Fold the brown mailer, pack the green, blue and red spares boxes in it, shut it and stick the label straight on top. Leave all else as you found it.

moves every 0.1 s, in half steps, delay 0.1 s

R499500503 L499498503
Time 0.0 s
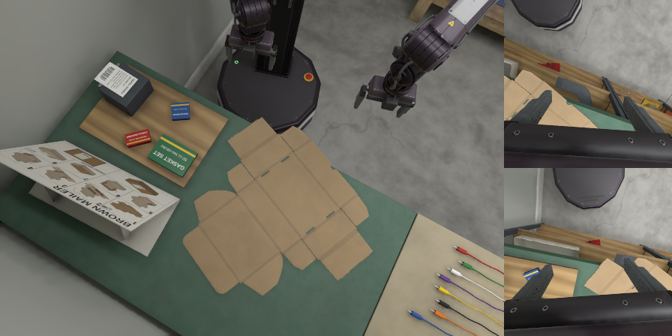C573 R510745403500600500598500479110e480722484 L599745367500600500598500479110e647648416

B500501499
B501505497
B502511493
R500498500 B503516489
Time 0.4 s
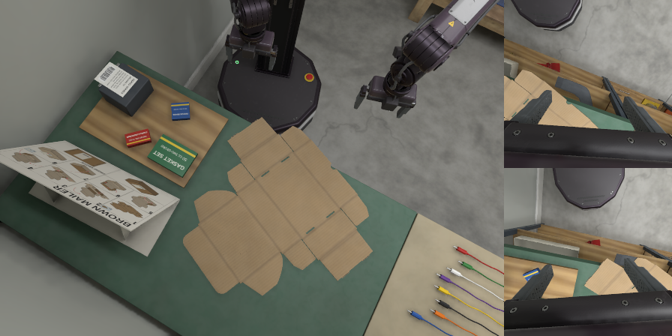C573 R510745403500600500598500479110e481722483 L599745367500600500598500478110e648648415

B504521486
B506526483
B507531480
B507535477
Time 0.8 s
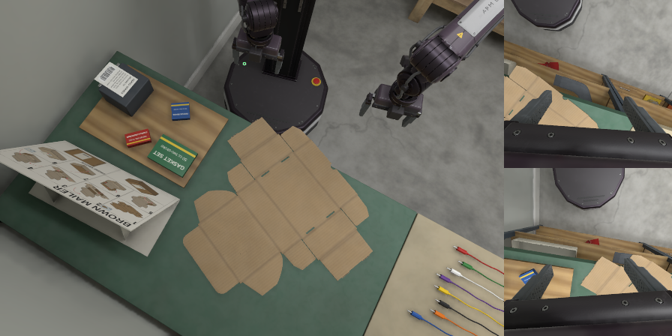C573 R516745400500600500597500474110e489722482 L603745360500600500597500474110e653648407

B508538475
B509542472
B510546470
B511549467
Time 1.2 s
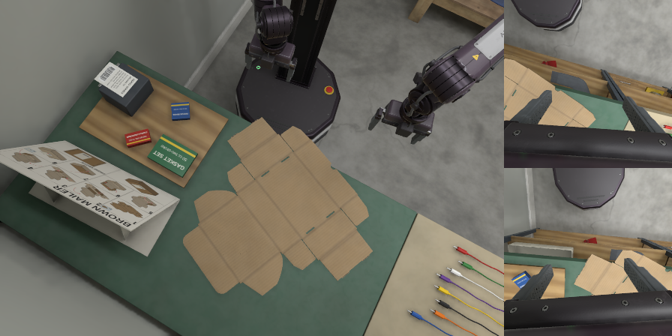C573 R524745395500600500594500466110e504722478 L608745347500600500594500466110e661648391

B512552465
B512555464
B513557463
B513558462
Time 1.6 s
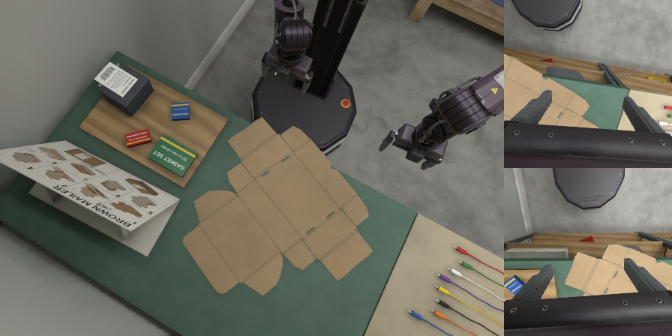C573 R536745386500600500590500456110e524722472 L614745330500600500590500456110e671648369

B513558461
B514559460
B514560460
B514560460
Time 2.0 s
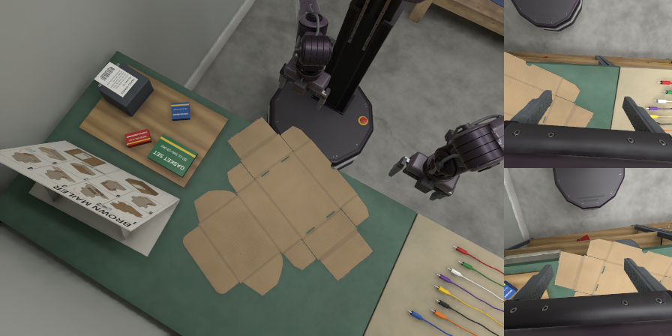C573 R547745376500600500584500446110e545722462 L618745310500600500584500446110e679648342

B513559461
B513558462
B513556463
B512554464
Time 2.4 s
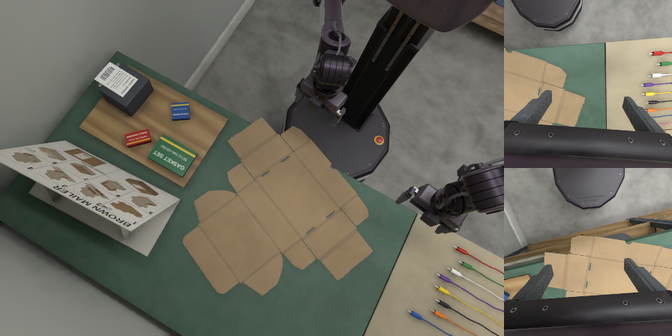C573 R557745363500600500577500436110e565722450 L619745290500600500577500436110e684648314

B511552465
B511549467
B511545470
B509542473
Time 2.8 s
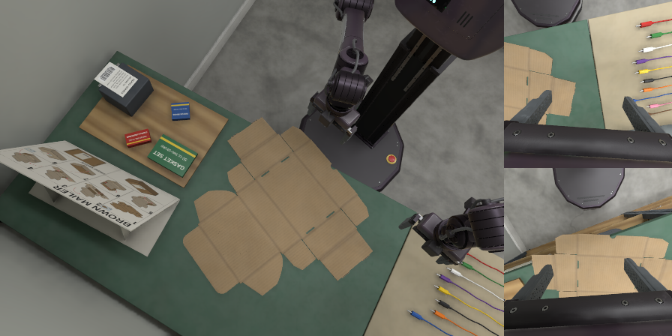C573 R564745352500600500570500429110e582722437 L618745273500600500570500428110e685648289

B508538475
B507534477
B506529480
B505525484
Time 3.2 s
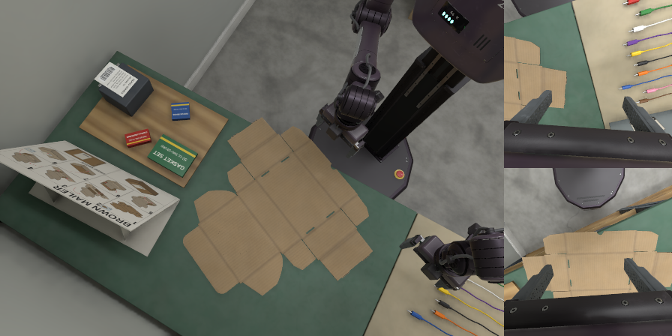C573 R568745344500600500564500423110e593722427 L617745261500600500564500423110e684648271

B504520487
B503515490
B502510493
hold
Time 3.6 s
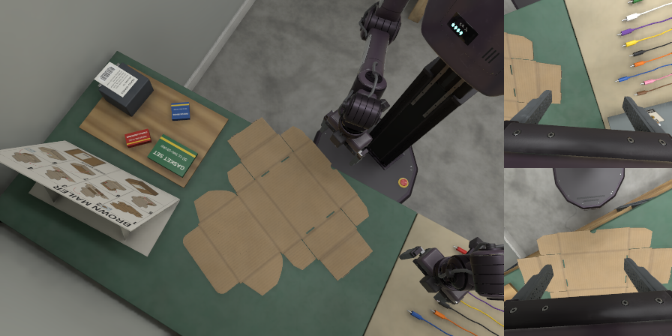C573 R570745339500600500562500421110e599722421 L615745254500600500561500421110e683648261

hold
hold
hold
hold
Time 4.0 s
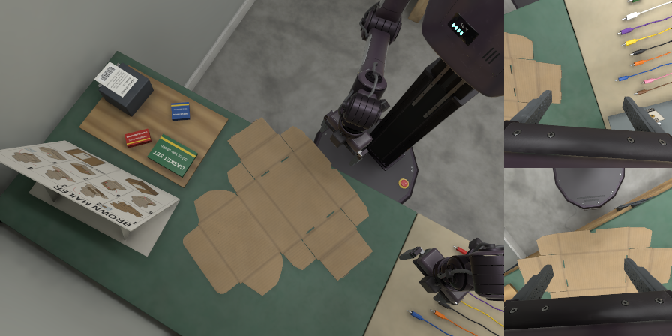C573 R570745340500600500561500421110e599722420 L615745255500600500561500421110e683648260

hold
R501502502 L501502502
R500512504e498512497 L500510504e496514500
R500526504e498528497 L500524504e497528499
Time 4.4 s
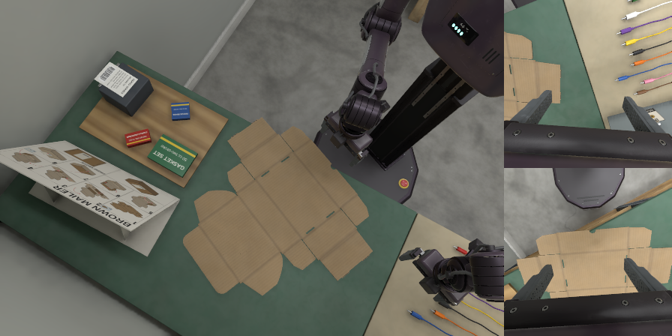C573 R570746339500600500561500421110e599722420 L615746254500600500561500421110e683648260

R500534504e499538494 L500532504e497536499
R499528503e499532494 L499528503e497532499
R501514502e500518496 L501514502e497518499
hold
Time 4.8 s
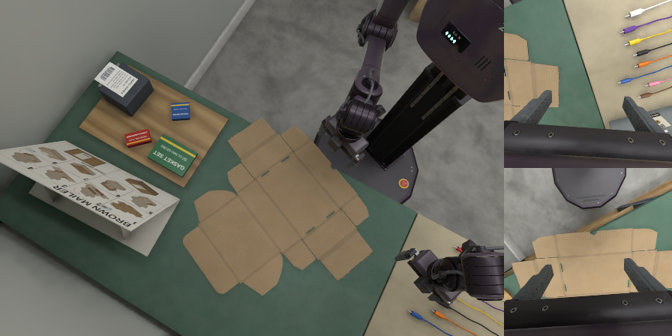C573 R570752339500600500561500421110e599728420 L615752254500600500561500421110e683655260

hold
R500500504 L500498504
hold
R497502502500500500475 L497500504498500501475
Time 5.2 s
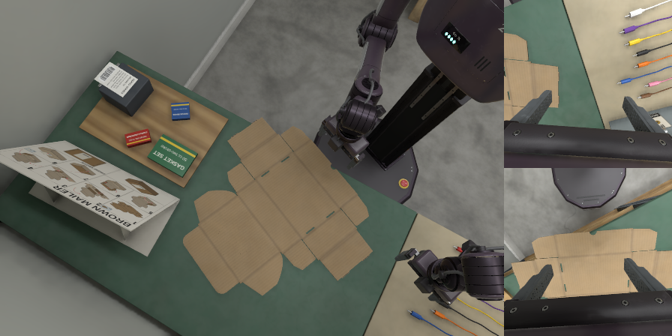C573 R570752340500600500561500421110e599729420 L615752254500600500561500421110e683655260

R479508500497500502500 L480510504493504508500
R454518496494500506500 L454524507486508517500
R425532493492500507500 L423538511478512526500
R401544491489502509500 L400548514471514534500
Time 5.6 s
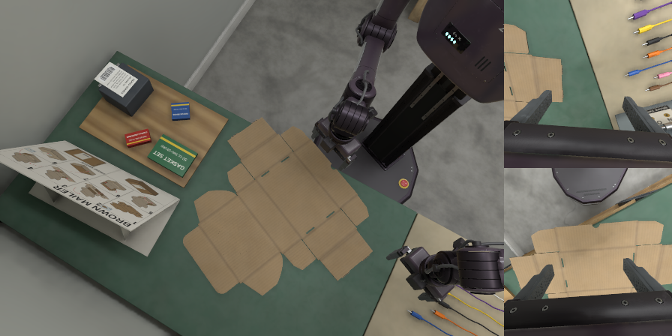C573 R563755338497600497561500421100e599729420 L608756255491599493558500419103e682656260

R391548490486502512500 L390552516469516538500
R391546490486500512500 L388552517469518538500e454538500
R391546490486500512500 L390550520474514535500e440542504
R392546487486502512500 L394546523480508530500e427546509
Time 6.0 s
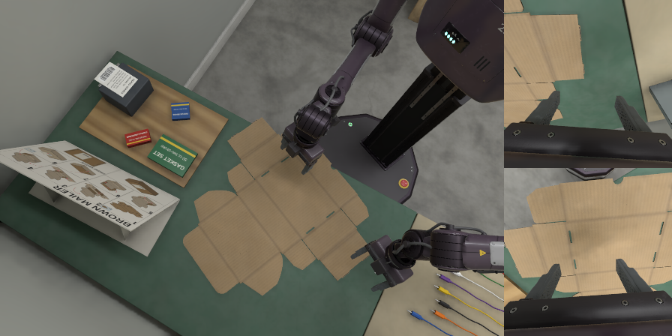C573 R539766336490599488561497421085e596728417 L584768258464590475548495413085e674663260

R390546488486502512500 L395542529494500517500e410546516
R390546488486500512500 L398540534508492502500e395542524
R395548488486500512500 L401536539522484490500
R403548490488502511500 L410534543530478483500
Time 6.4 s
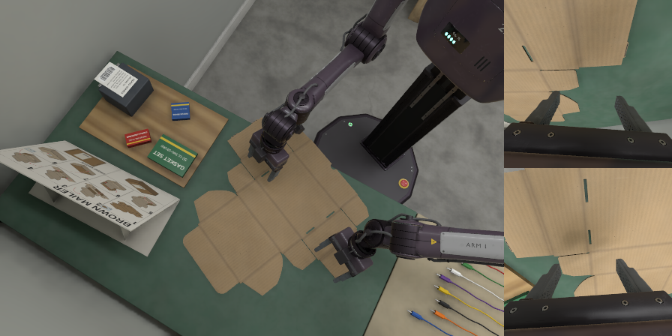C573 R516777333482596479561494421085e590727411 L562778264458587474551499414085e655673263

R433548494490502508500 L438540537526482485500
R467552498494500506500e468490492 L467548523516490491500
R492546498 L491546509507496496500
R500534500 L499536503
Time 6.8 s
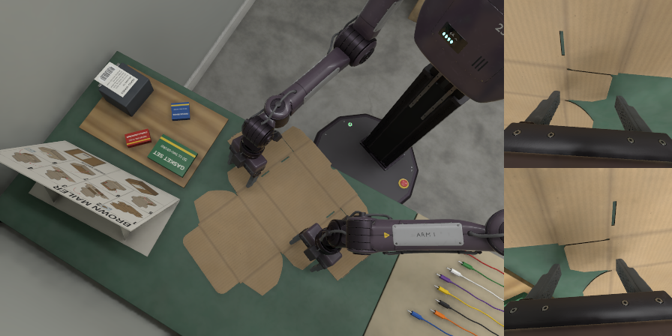C573 R503789331477594474561493421085e582725407 L549788270469594484561507421085e636681273

R503524501 L503526501
R503516501 L503516501
R503514501
L500510500
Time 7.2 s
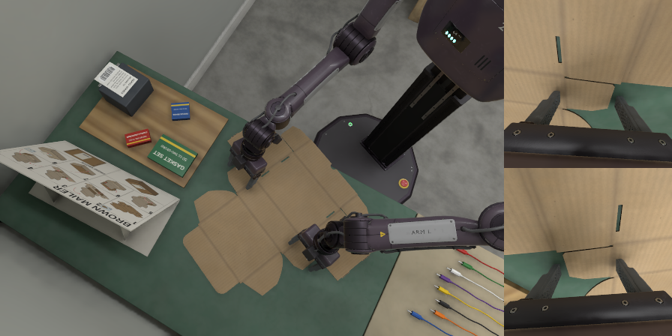C573 R503792331476593474561494421085e581724407 L549792271468594484561507421085e634685276

hold
hold
hold
L501510502e511520503
